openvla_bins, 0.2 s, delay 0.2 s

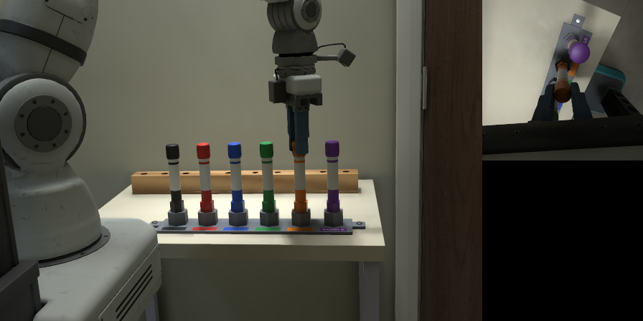R 98 -26 1001, 5 97 22, 25 20 -95, 21. Base. Camera 353, -5 -97 -23

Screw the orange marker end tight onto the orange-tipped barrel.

128 128 128 133 214 149 36 128 128 128
